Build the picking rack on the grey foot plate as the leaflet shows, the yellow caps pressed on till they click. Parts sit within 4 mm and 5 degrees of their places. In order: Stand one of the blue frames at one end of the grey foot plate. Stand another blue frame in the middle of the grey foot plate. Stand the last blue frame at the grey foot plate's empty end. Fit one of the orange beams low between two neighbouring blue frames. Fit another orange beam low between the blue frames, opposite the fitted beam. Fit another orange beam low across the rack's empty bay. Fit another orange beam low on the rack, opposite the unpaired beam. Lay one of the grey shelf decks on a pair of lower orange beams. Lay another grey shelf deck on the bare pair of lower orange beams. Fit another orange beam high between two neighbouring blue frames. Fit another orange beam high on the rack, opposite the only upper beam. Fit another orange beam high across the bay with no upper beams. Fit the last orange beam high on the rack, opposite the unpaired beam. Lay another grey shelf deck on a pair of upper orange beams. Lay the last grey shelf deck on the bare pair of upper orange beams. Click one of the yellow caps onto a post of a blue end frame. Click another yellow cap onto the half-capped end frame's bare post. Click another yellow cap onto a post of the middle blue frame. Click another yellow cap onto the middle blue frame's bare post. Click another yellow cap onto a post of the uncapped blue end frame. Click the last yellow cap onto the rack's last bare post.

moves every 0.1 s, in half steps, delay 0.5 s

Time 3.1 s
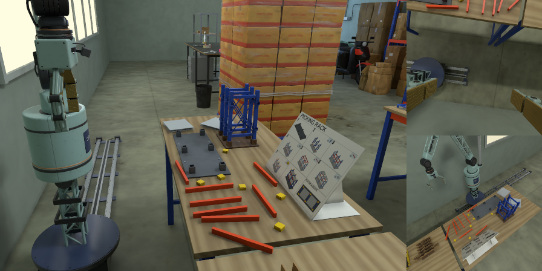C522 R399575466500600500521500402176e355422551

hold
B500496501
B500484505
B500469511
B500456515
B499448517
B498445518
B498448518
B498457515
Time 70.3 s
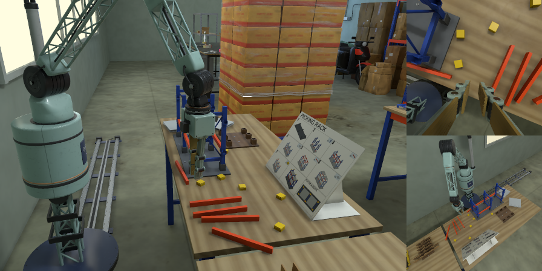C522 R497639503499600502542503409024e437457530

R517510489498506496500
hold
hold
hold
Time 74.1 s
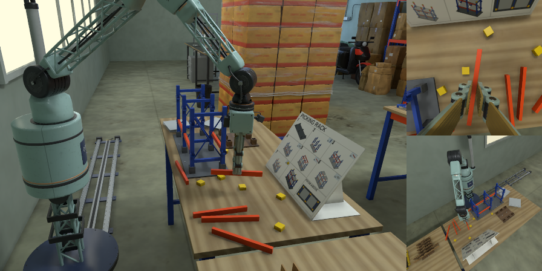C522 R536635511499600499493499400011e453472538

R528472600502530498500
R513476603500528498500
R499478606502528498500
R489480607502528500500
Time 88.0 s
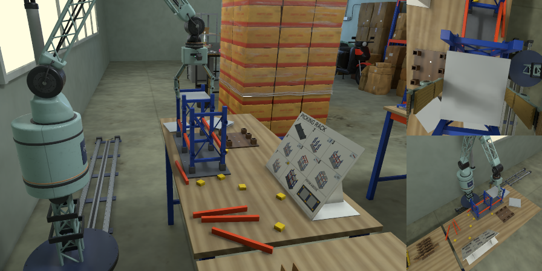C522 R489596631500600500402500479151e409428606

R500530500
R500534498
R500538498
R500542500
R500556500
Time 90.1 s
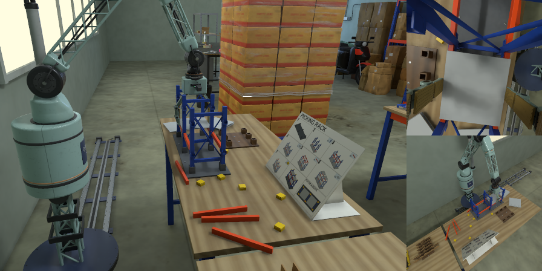C522 R489633631500600500402500479151e432446613

hold
hold
hold
hold
hold
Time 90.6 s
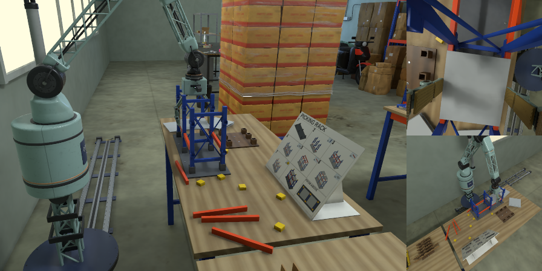C522 R489633631500600500402500479151e433447614

R498486500
R494474499
R469468495500498500500
R445476493
R419486489500498500500
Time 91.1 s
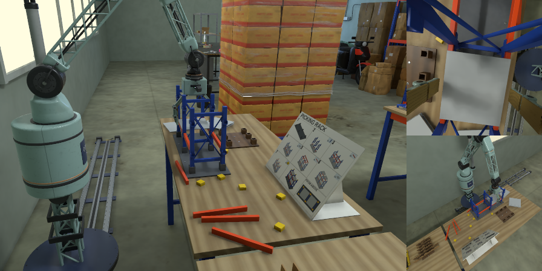C522 R489633631500600500402500479168e433447614

R403492488500496500500
R393498487500496502500
R391500489498496504500
R391502493498494504500
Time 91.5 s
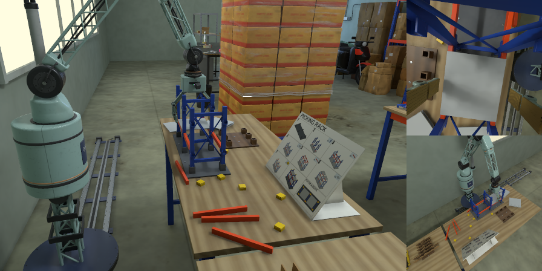C522 R487629631500600500402500479168e429443613

R392502501498494504500
R393502513500492504500
R402506530500488504500
R420512557500484504500
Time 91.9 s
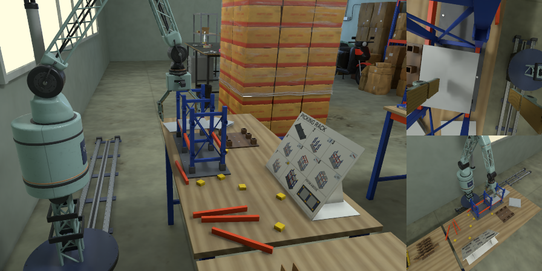C522 R467627629502600500403502476168e419435612

R441518581499482506500
R468526597499484506500
R491530603500486504500
R513532603502490504500
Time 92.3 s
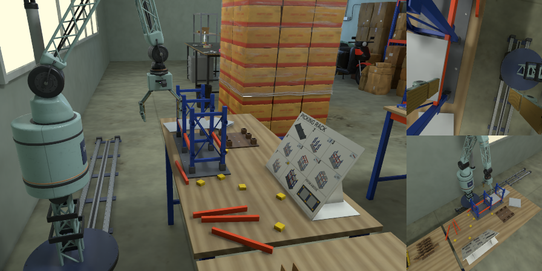C522 R444627629502600500404502472168e410430615

R527532602504494504500
R540534599
R550534594
R558536590504502500500
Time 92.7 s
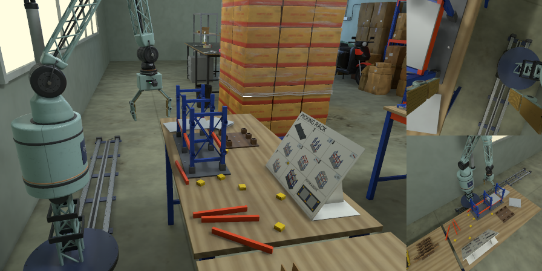C522 R431631644502600499408501461168e405432629

R561538587504504500500
R563540583504504498500
R565538577504506498500
R560534567506506498500
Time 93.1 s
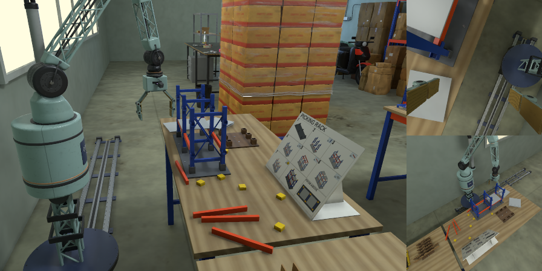C522 R436638665500600498410499456168e408440644

R553532558506504498500
R542526545506504496500
R533518535
R524512524504502496500
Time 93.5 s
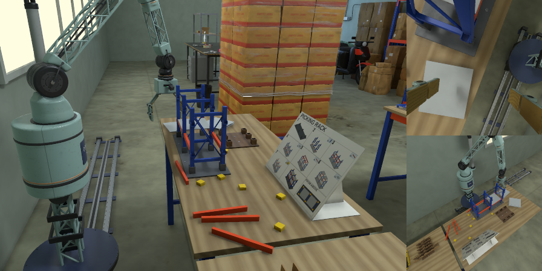C522 R448645683499600498409498458168e415451655

R515508515
hold
hold
hold
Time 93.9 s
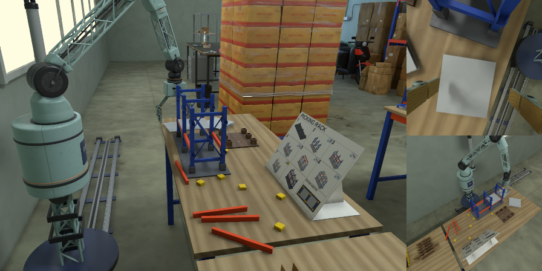C522 R458652695499600499408498462168e421461662

R502512502
R502522502
R500532500
R500530500
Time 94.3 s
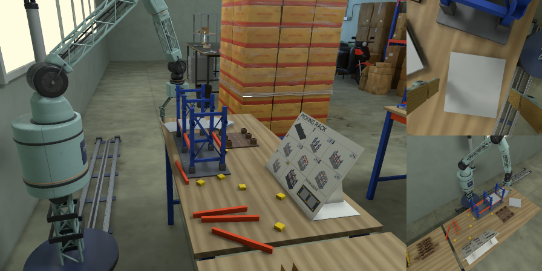C522 R462654698500600500407500463168e423463664

R500524500
R500514500
R500504500
hold
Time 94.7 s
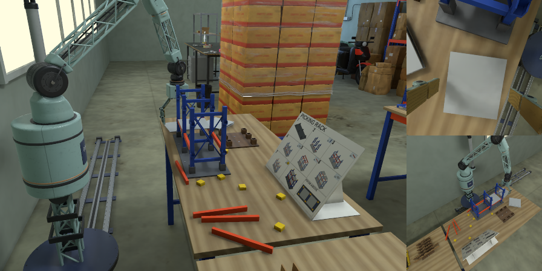C522 R462656698500600500407500463168e424465664

hold
R500500500500500500472
R500500500
hold
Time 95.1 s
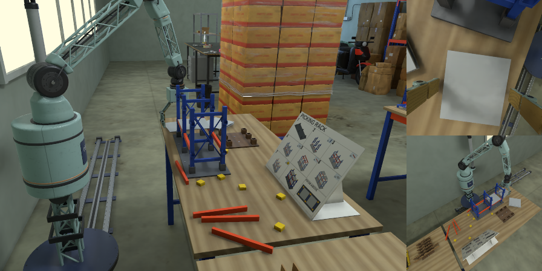C522 R462661698500600500407500463168e426469666

hold
hold
hold
hold
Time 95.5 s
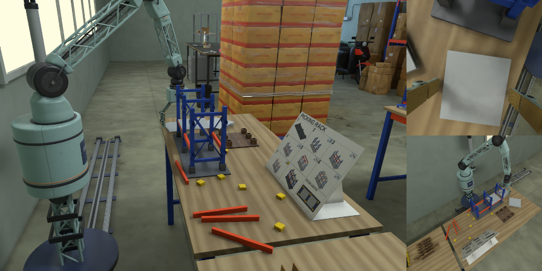C522 R462661698500600500407500463168e426469666

hold
R500486500
R500466500
R500440500500502500500
R502420498500504502500
R504402498498508502500
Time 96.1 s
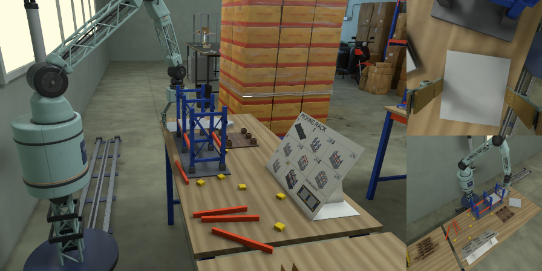C522 R462661698500600500407500463151e426469666

R506392496498508502500
R506390496498510502500
R506388496498510502500
R507388493498510502500
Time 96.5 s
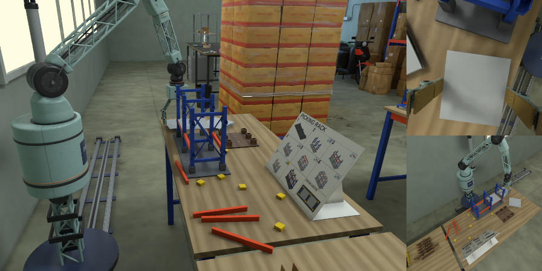C522 R462654698501600501407501463151e423464664

R507390491498510502500
R509392491498510502500
R509390489498510502500
R511390485498510502500
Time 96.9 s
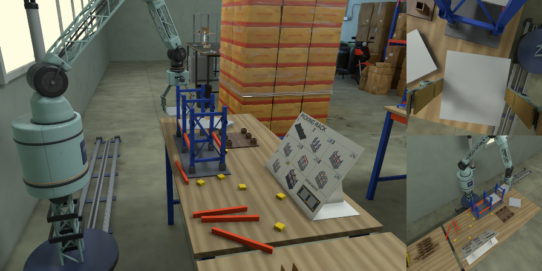C522 R463632698501600501405501469151e413449654

R512392479498510500500
R517396468498510500500
R522404454498510502500
R527424434498508502500
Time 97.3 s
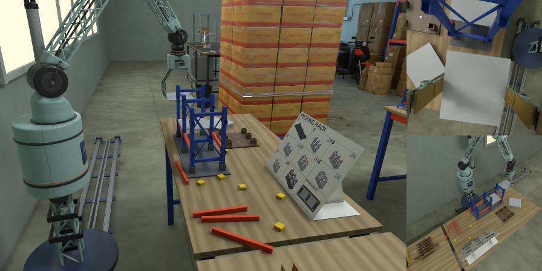C522 R465609696501600501403501476151e403437644

R531448415498506502500
R534472401
R535490395
R535500393
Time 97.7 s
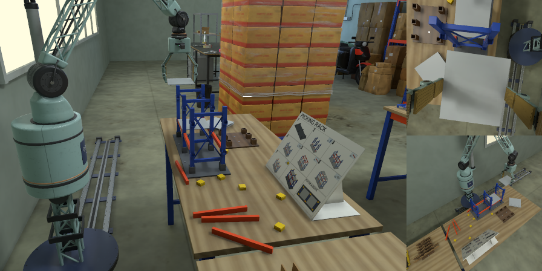C522 R467586692501600501401501483151e394428633

R533500391
R531498391496500498500
R531496393496498498500
R531492393
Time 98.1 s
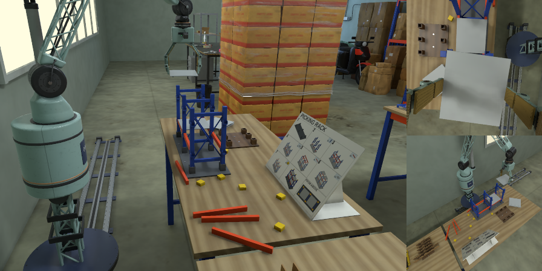C522 R473573675500600502401500488151e391423621

R531490391496498498500
R531488391496496498500
R529486393
R529486393494498500500
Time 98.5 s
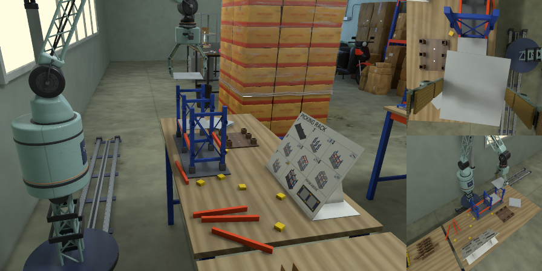C522 R480573652499600502401500487151e393421610

R529488393494498500500
R531492391496496500500
R531500391496496498500
R529514393496496498500
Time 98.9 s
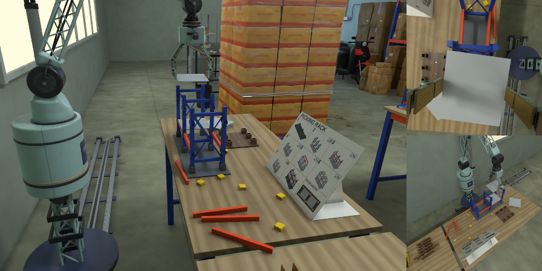C522 R487571629500600502401500485151e394419600

R528530397
R525552412496498498500
R520572430496498498500
R514582455
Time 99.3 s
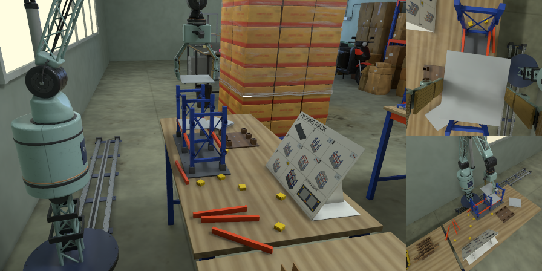C522 R493568606500600502402500482151e396419590

R510578473
R503564488496498498500
R501550494
R500536498
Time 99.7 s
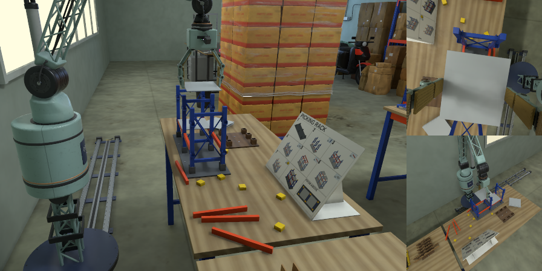C522 R499574585499600502402500480151e402422582

R500522500
R500510500
hold
hold
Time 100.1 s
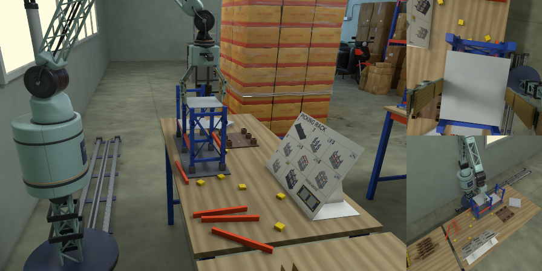C522 R501590578499600501402499479151e412428579

hold
R500510500
R500520500
R502530502
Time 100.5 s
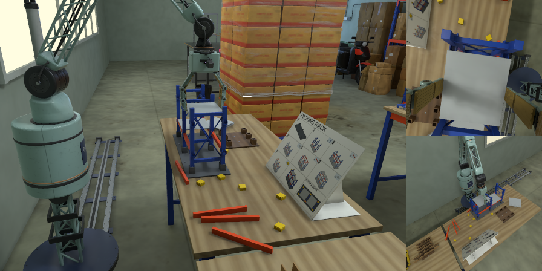C522 R501596578500600500402500479151e415430579

R500532502
R500536500
R500542500
R500558500
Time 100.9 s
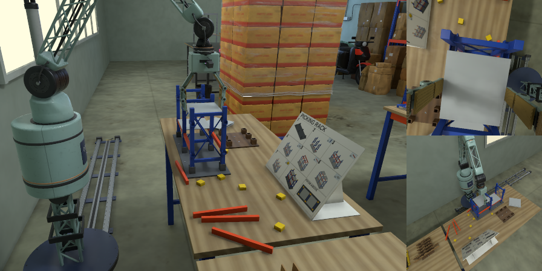C522 R501596578500600500402500479151e416430579

R500572500
R500576500
R500568500
R498556500
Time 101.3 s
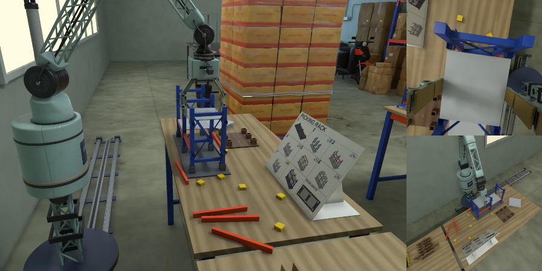C522 R501603578500600500402500479151e420433579

R498544500
R500530500
R500524500
R500522500
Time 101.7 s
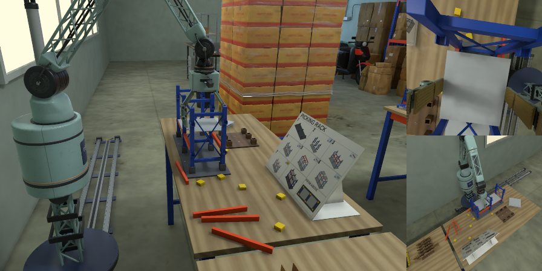C522 R501618578499600500402499479151e430440579

R500520500
R500516500
R500514500
hold
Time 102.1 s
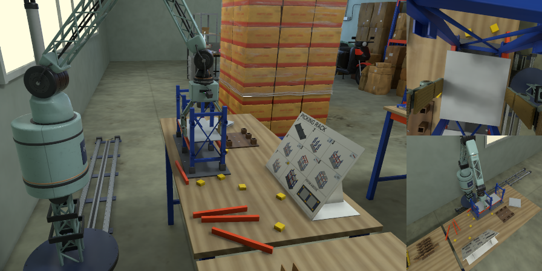C522 R501628578500600500402500479151e436445579

R500502500
hold
hold
R500500500500500500517
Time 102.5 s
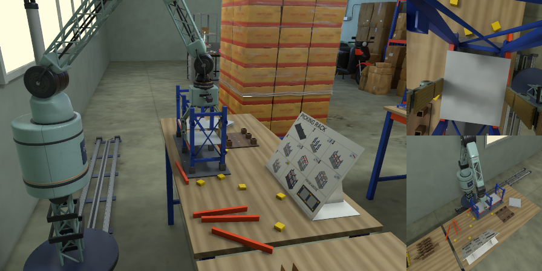C522 R501632578500600500402500479151e439447579

hold
hold
hold
hold
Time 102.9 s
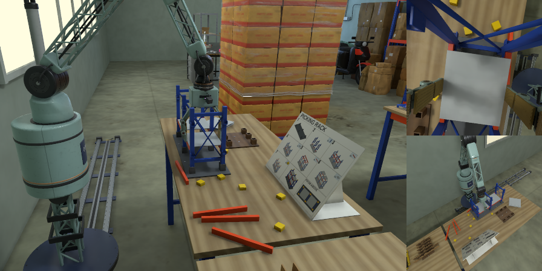C522 R501633578500600500402500479151e439448579

hold
R498486498
R492472497500498500500
R471470490500488500500
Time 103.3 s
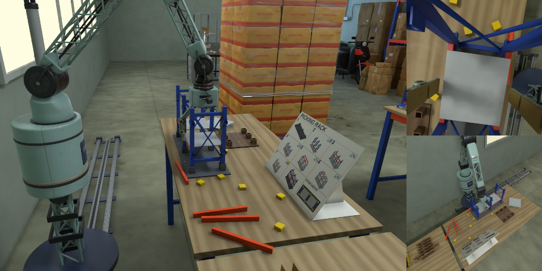C522 R501633578500600500402500479168e439448579

R448478480500478500500
R427486472500470500500
R415492467500466500486
R415494463500462502500
R420490459500462502466
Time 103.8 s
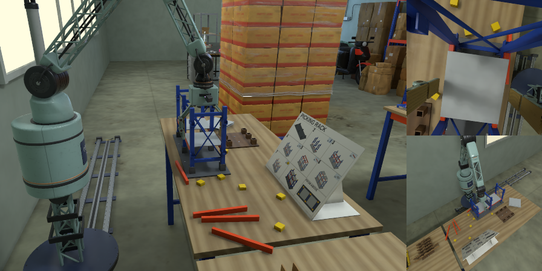C522 R500630577500600500402500478168e437446579

R429484448498462504500
R441480441498462504460
R454480430498462504473
R467480416498462504466
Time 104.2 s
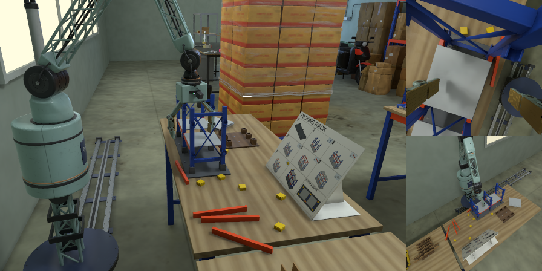C522 R486627572501600500409501458168e429439575

R486488405498462504500
R505496397498462504467
R523506394496464502500
R537514395496466502469
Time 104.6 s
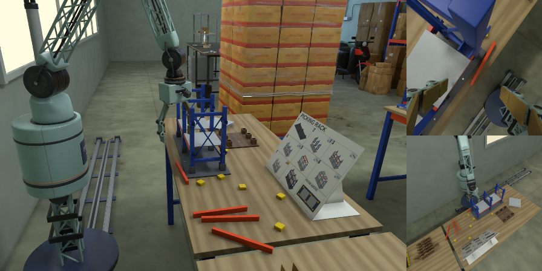C522 R471624562502600501425502434127e420433568

R550524400496468500500
R558530405496470500471
R565534410494472499500
R569536412494474499480
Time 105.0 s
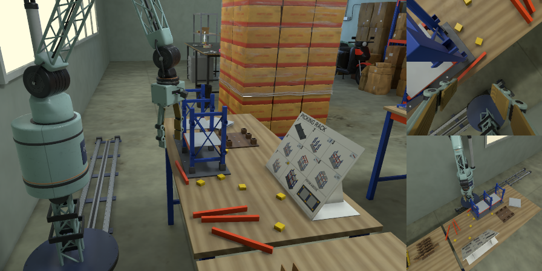C522 R467621543501600502447502415084e415431556

R571538414496474498500
R573538414496474498500
R575540417496474496500
R574540420496474496500
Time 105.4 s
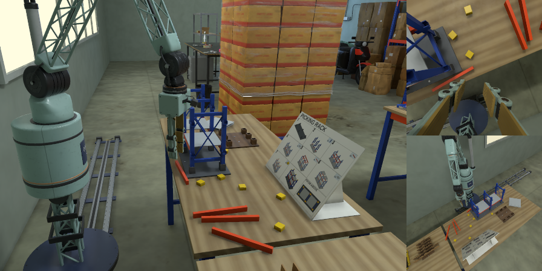C522 R476625522500600502469502405044e421439542

R574540420496474496500
R574540422496476496500
R564538428496478494500
R557534439496480494500
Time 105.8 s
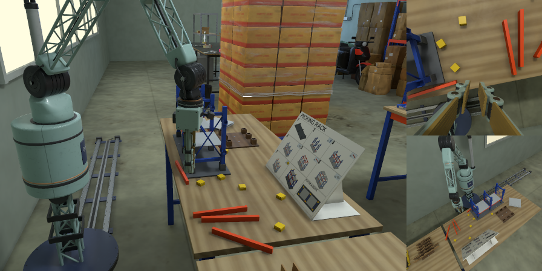C522 R491633504498600502489502401024e432451531

R548526452496484494500
R537520463496490496500
R524514474496494496500
R517510483498496496500
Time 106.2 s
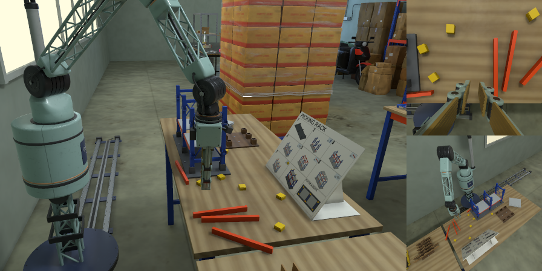C522 R506641487498600502508502400024e441466521

R509504491
hold
hold
hold
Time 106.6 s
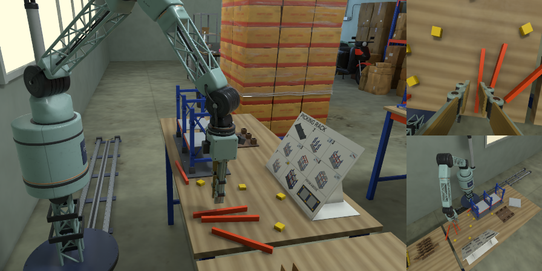C522 R515647477498600501520502402024e446476515

R500512500
R500526502500498500500
R500536502
R500534500
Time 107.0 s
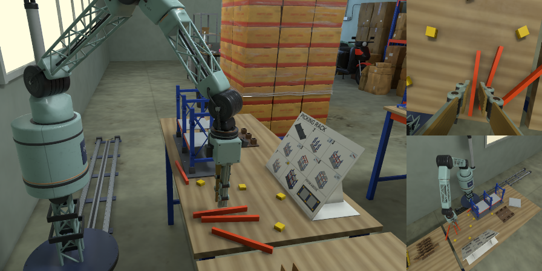C522 R518648474500600501522501403024e447478514

R500526498
R500516500
R500508500
hold
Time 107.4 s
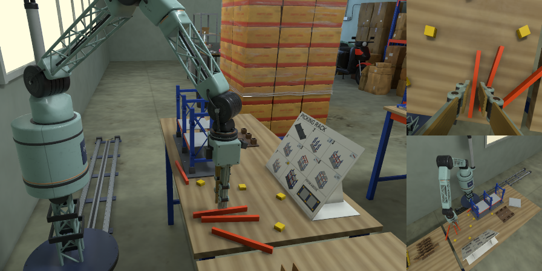C522 R518651474500600500523500403024e448479513

hold
R500500500500500500476
hold
hold
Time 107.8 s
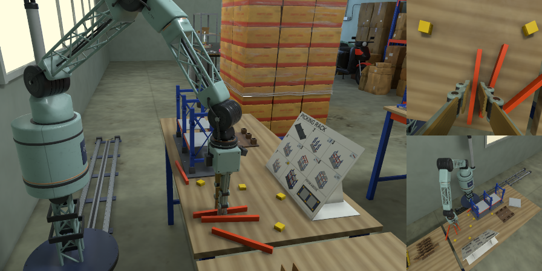C522 R518656474500600501523501403024e450483512

hold
hold
hold
hold
hold
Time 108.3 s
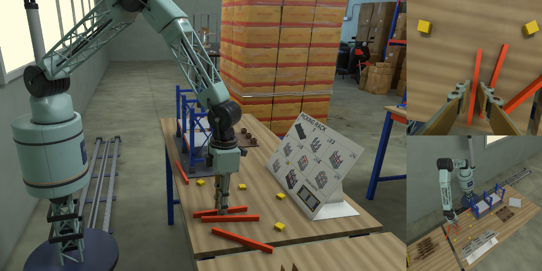C522 R518657474500600500523500403018e450483512

R500484500
R498466502
R487442511500492500500
R474430522500484500500
R455430536500474500500
R442438545500466502500
R436448550500460504500
